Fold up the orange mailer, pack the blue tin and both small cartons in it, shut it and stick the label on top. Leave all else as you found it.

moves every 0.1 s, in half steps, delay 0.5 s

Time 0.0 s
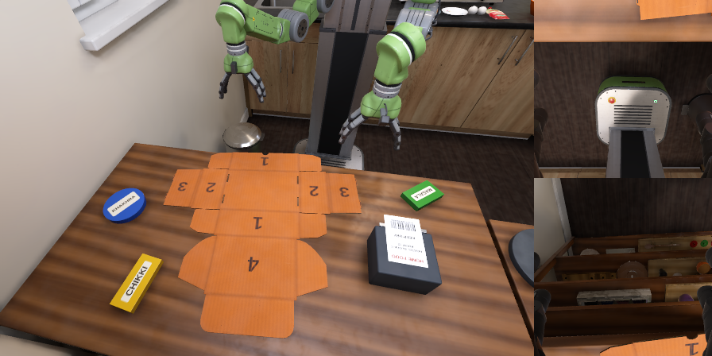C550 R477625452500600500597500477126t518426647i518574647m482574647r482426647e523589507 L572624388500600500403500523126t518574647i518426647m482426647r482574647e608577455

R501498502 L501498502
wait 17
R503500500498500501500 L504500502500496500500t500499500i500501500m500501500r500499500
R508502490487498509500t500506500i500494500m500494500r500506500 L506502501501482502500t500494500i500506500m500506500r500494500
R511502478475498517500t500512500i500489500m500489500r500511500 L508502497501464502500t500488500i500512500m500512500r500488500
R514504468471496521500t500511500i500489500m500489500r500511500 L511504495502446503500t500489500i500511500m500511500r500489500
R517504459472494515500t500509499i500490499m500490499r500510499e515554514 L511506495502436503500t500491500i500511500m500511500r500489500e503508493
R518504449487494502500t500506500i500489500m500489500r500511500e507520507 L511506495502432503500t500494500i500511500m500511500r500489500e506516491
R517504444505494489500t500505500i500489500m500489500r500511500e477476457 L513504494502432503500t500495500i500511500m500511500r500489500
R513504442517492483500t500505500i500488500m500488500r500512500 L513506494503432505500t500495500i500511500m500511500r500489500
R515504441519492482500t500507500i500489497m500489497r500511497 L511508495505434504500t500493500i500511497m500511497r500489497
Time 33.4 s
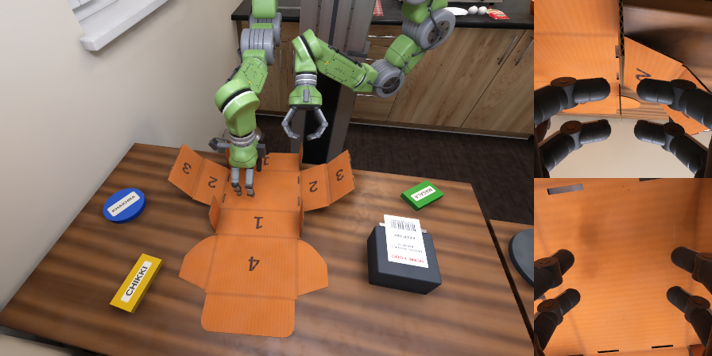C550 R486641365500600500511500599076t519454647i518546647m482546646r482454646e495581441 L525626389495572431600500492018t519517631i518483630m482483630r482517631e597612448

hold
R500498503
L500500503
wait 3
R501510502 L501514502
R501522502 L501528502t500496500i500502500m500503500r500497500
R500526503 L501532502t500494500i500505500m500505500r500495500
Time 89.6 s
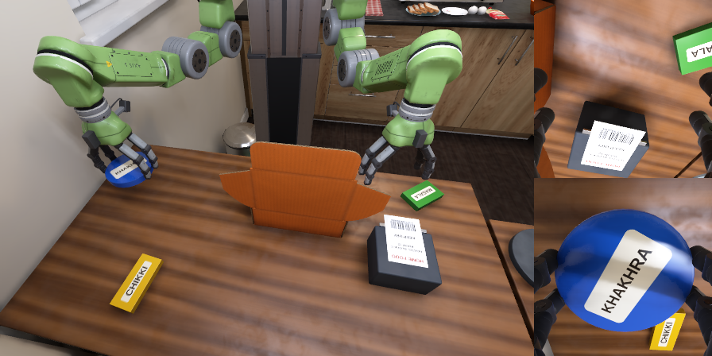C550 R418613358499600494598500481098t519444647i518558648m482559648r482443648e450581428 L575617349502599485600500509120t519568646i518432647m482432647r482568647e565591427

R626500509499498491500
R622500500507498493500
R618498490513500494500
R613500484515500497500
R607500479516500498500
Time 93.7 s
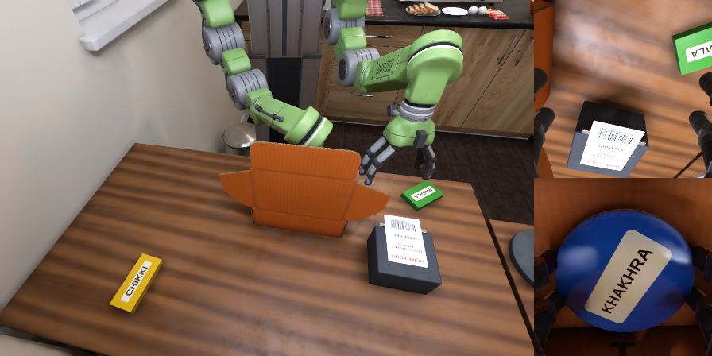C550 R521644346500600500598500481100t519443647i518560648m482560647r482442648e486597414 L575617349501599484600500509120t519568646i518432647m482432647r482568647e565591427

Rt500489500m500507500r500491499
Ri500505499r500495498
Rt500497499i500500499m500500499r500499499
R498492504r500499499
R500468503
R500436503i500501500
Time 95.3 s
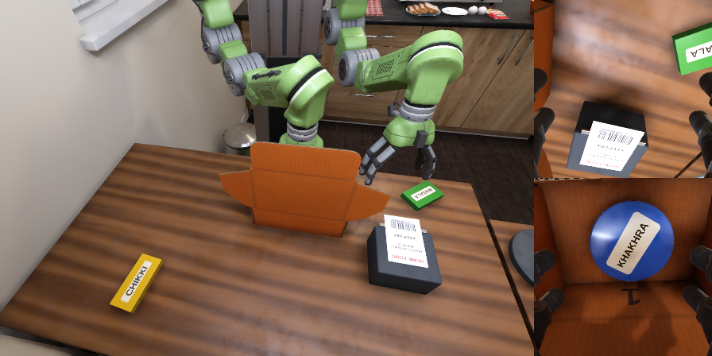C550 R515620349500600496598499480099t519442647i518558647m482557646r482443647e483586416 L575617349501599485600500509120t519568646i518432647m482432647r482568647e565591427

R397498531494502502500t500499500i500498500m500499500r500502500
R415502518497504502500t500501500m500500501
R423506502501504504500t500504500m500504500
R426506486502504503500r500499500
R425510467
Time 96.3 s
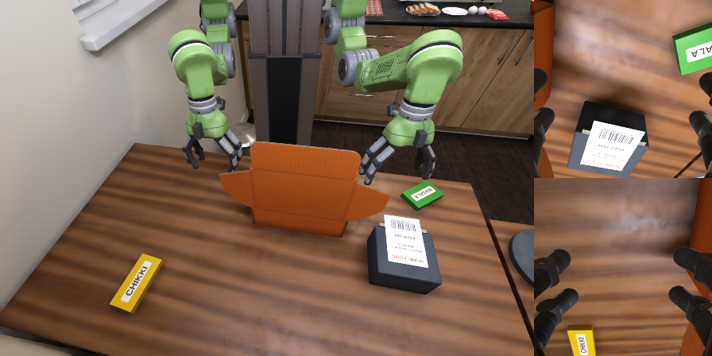C550 R463617359500599487597497475080t519452647i518548647m482548647r482452647e463588437 L575617349501599484600500509120t519568646i518432647m482432647r482568647e565591426

R430528390500504503500
R433530381
R441530378497502502500
R449532382497502502500
R460528398497502502500
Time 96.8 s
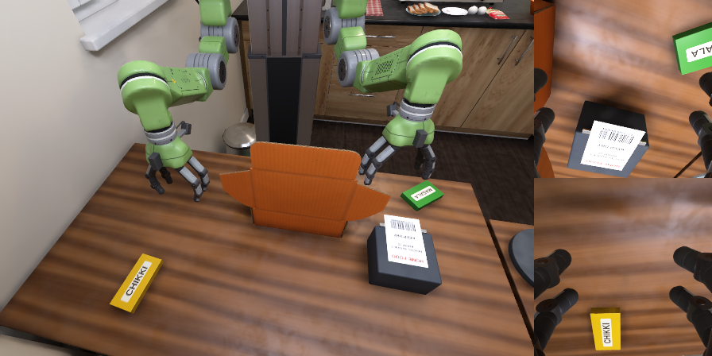C550 R443623340499599489596498473080t519452647i518548647m482549647r482452647e456586418 L575617349502599484600500509120t519568646i518432647m482432647r482568647e565591427

R474520421497502502500
R488510455
hold
hold
hold
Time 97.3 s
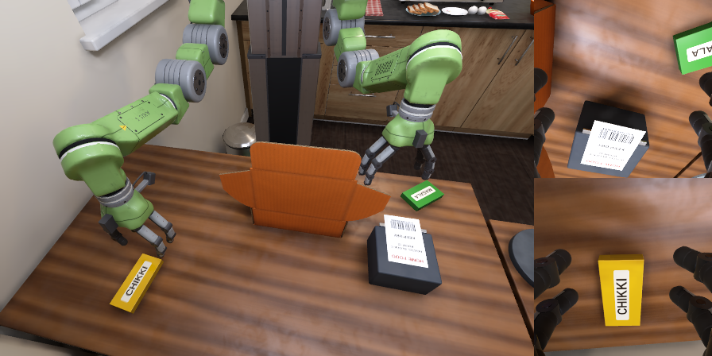C550 R428632310498600491596500470080t519452647i518548647m482549647r482452647e447575391 L575617349502599484600500509120t519568646i518432647m482432647r482568647e565591427

hold
hold
hold
R504496502
hold
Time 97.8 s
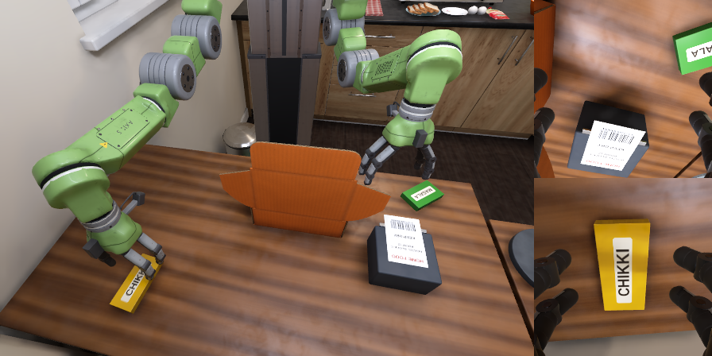C550 R426633304497599490595500470080t519452647i518548647m482549647r482452647e446571386 L575617349502599484600500509120t519568646i518432647m482432647r482568647e565591427

hold
hold
hold
R500514503e498514494
R500530503t500502500i500498500m500497500r500502500e498520494
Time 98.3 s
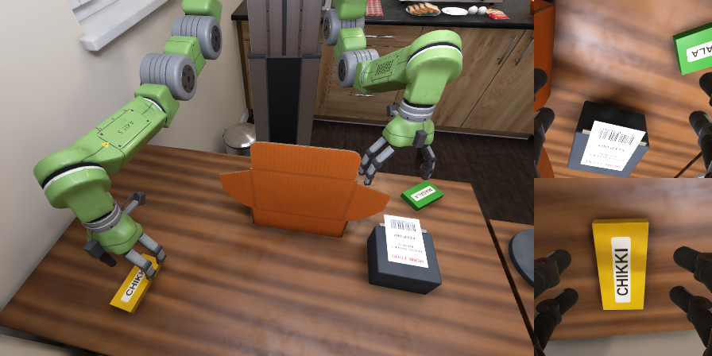C550 R427633304497599490595500470080t519452647i518548647m482549647r482452647e446571386 L575617349502599485600500509120t519568646i518432647m482432647r482568647e565591427

R500542503t500505500i500496500m500495500r500505500e499514496
R501540502i500496500m500495500
R501540504i500496500m500495500r500505500
R501530504t500502500i500495500m500496500r500504500
R501514504i500498500
Rt500506499i500492499m500492499r500508499
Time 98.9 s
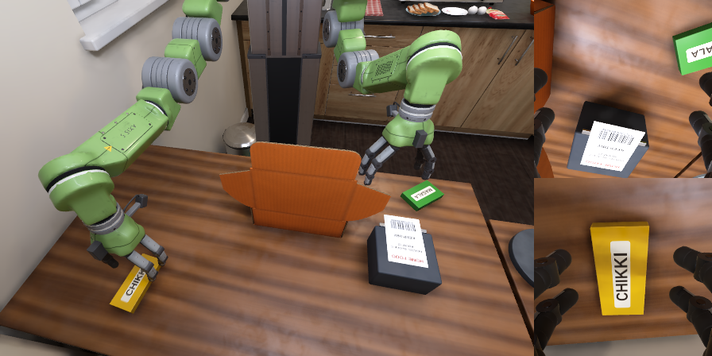C550 R427637304497599490595500470078t519453647i518547647m482547647r482453647e446574386 L575617349502599484600500509120t519568646i518432647m482432647r482568647e565592426

Rt500501500i500499500m500499500r500501500
Rt500505499i500493499m500493499r500507499
Rt500502500i500498500m500498500r500502500
Rt500505500i500495500m500495500r500505500
Rt500505501i500495501m500496501r500505501
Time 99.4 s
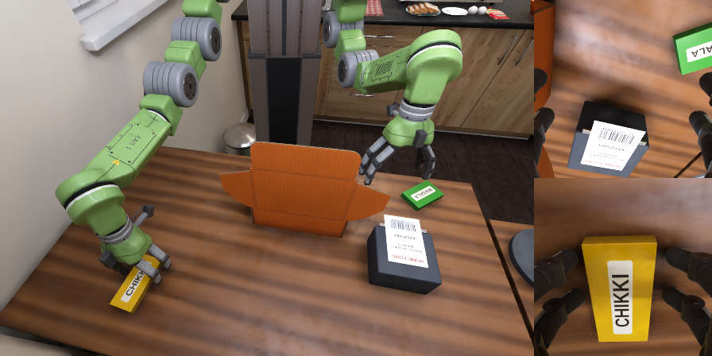C550 R427645304497599490595500470068t519458647i518542647m482541647r482459647e446575386 L575617349502599485600500509120t519568646i518432647m482432647r482568647e565592426

Ri500495500m500496500
Rt500501500i500501500m500501500r500499500
Rt500504499i500494499m500494499r500506499
Rt500508498i500487497m500488497r500513497
Rt500511497i500483496m500483496r500517496
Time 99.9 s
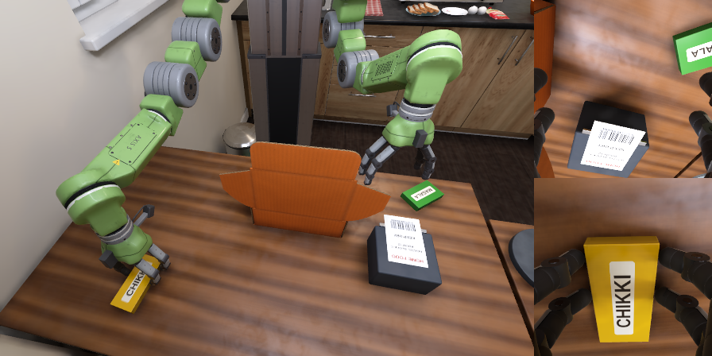C550 R427645304497599490595500470055t519464646i518535646m482534646r482465646e446576386 L575617349502599485600500509120t519568646i518432647m482432647r482568647e565592426

Rt500510498m500484497
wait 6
R501466504
R500440507
R506434515
R516448533500498500500
R530456557
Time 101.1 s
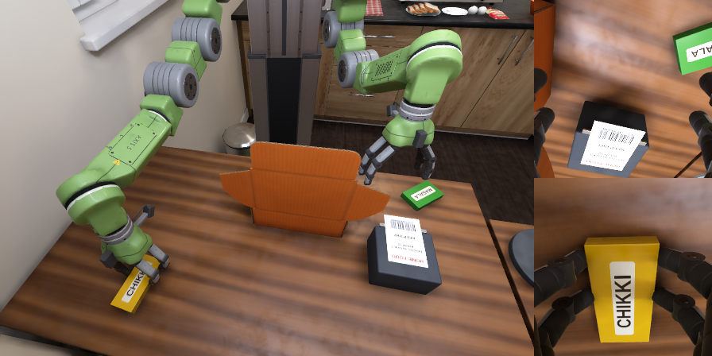C550 R427645304497599490595500470049t519467646i518533646m482532646r482467646e446576386 L575617349502599485600500509120t519568646i518432647m482432647r482568647e565592426

R544460579497498500500
R556464600497496500500
R566468615
R576472625502496499500
R584474629
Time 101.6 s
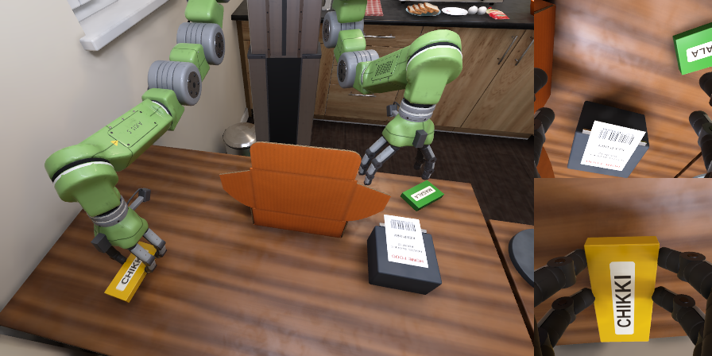C550 R430632310497599489596500471049t519467646i518533646m482532646r482467646e448579392 L575617349502599485600500509120t519568646i518432647m482432647r482568647e565592426

R586478630502498499500
R590482628502498499500
R591484619502496499500e528500610 Le500502497
R593486608502496499500
R591490588502496499500
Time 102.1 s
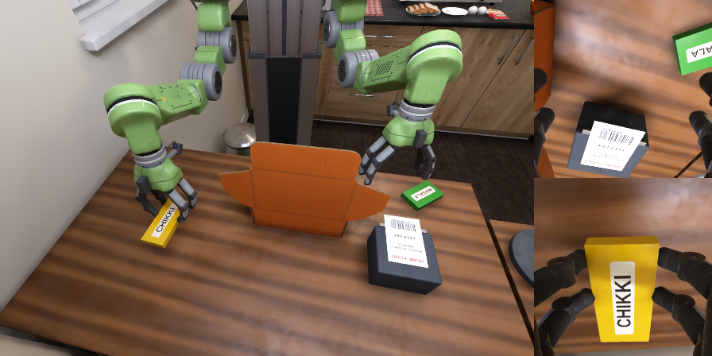C550 R447624339497599486596499473049t519467646i518533646m482532646r482467646e458590418 L575617349502599485600500509120t519568646i518432647m482432647r482568647e565591426

R587494568
R582496540500498497500
R578498516500496497500
R580500495502496499500
R585500482503496500500
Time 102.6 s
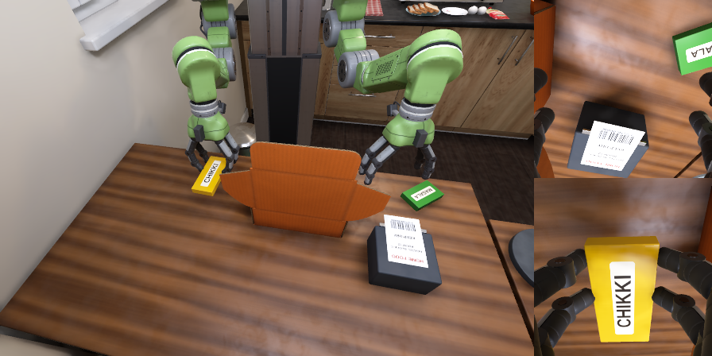C550 R470620367498599485597499476049t519467646i518533646m482532646r482467646e465592445 L575617349501599485600500509120t519568646i518432647m482432647r482568647e565592426

R594498470504498499500
R601498463504498499500
R606498452503496500500
R604498446503496500500
R591496446
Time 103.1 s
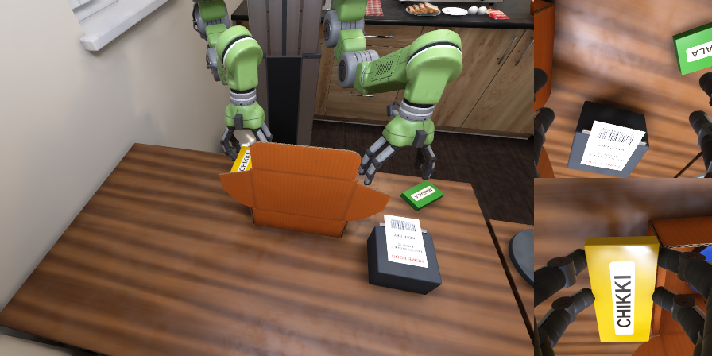C550 R491619370498599486598499478049t519467646i518533646m482532646r482467646e469592443 L575617349502599485600500509120t519568646i518432647m482432647r482568647e565592426

R572496452500498497500
R541498471
hold
hold
R495496503
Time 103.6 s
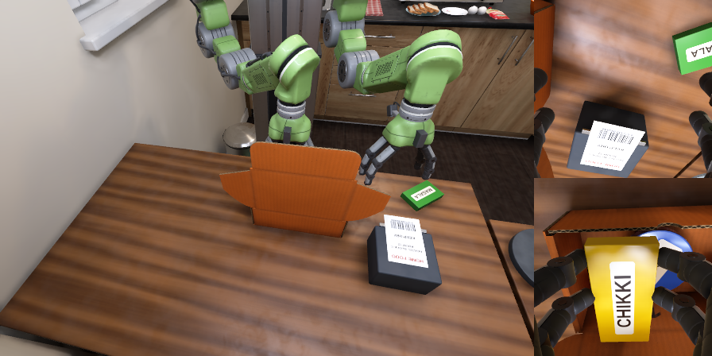C550 R517619357497599490598501480049t519467646i518533646m482532646r482467646e483588425 L575617349502599484600500509120t519568646i518432647m482432647r482568647e565592426

R497500502
R498518501
R498538501e496520505
R498556501e492526510
R498562501
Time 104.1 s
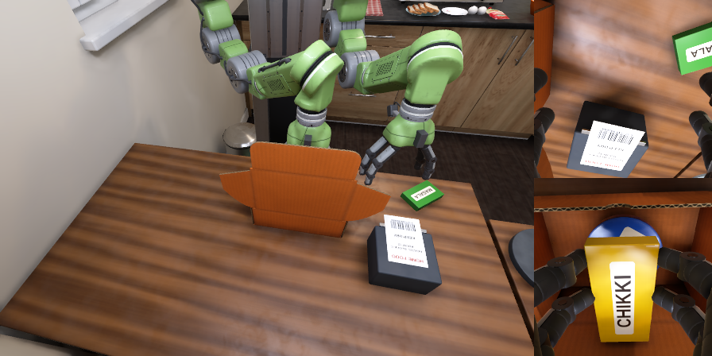C550 R522619354498599490598500481049t519467646i518533646m482532646r482467646e487588420 L575617349502599484600500509120t519568646i518432647m482432647r482568647e565592426

R498560504
R498550504
R498540501
R498528501t500507499i500489498m500489498r500512498
Rt500502500i500496500m500496500r500504500
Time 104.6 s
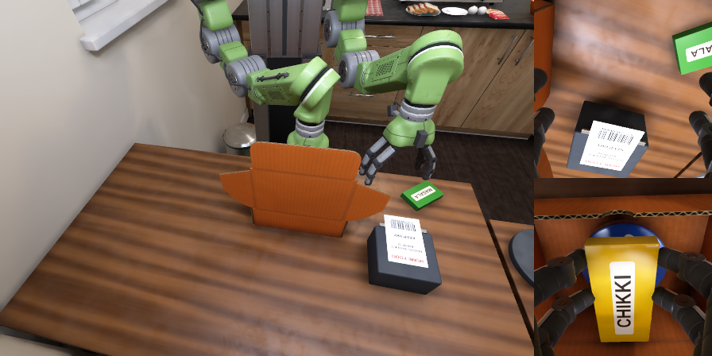C550 R522630353498599490598500481049t519467646i518533646m482532646r482467646e486593422 L575617349501599485600500509120t519568646i518432647m482432647r482568647e565592426

Rt500499500i500501500m500501500r500499500
Rt500499500i500501500m500501500r500499500
R498496501t500499500i500502500m500502500r500499500
R498496501t500498500i500502500m500502500r500498500
Rt500494500i500506500m500506500r500494500
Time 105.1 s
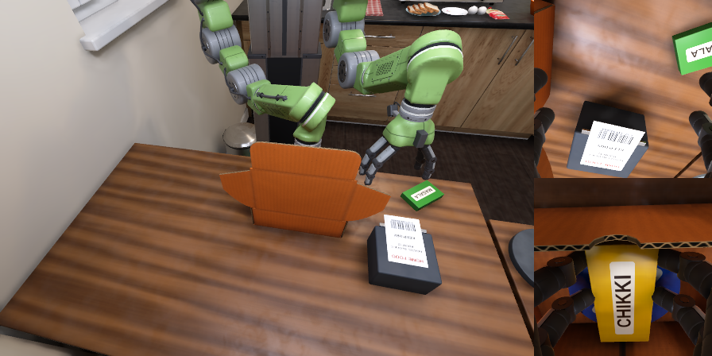C550 R522640353498599490598500481050t519466646i518533646m482533646r482467647e485598423 L575617349501599485600500509120t519568646i518432647m482432647r482568647e565592426

Rt500492500i500508500m500508500r500492500
hold
hold
hold
hold
R497500502
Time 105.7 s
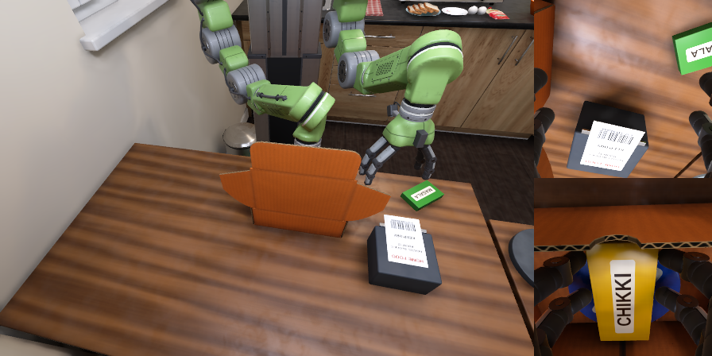C550 R522639353498599490598500481061t519461647i518538647m482538647r482462647e485598423 L575617349501599485600500509120t519568646i518432647m482432647r482568647e565592426

hold
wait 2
R498466501 L500498500500496500500
R498434501t500503500i500497500m500497500r500503500 L503498498501492502500
R498412501498496501500t500509500i500492500m500491500r500508500 L507498495503490500500
R492414503500488503500t500512500i500488500m500488500r500512500e505468494 L509498496503490500500e503486490
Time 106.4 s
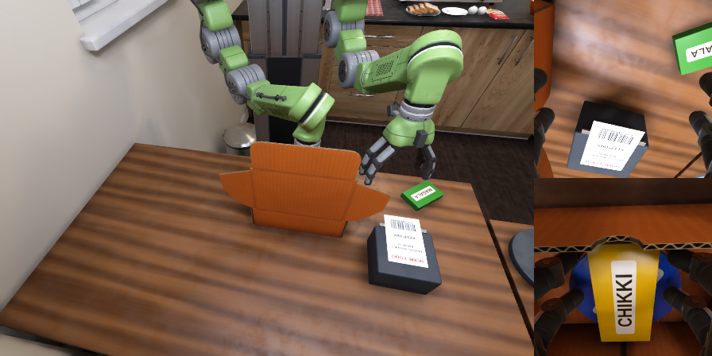C550 R522639353498599490598500481070t519457647i518543647m482543646r482457647e485598423 L575617349501599485600500509120t519568646i518432647m482432647r482568647e565592426

R467432506500474503500t500512500i500488500m500488500r500512500e503484490 L509498496503488500500e503484490
R439456507501460504500t500512500i500488500m500488500r500512500e492502496 L510498493503486500500e505486489
R403474507501454504500t500502499i500497499m500497499r500503499 L510498493503484500500
R375480510501452504500t500506499i500491498m500491498r500509498 L511496492504482502500
R356484511499452506500t500503500i500496500m500496500r500504500 L511498492504482502500
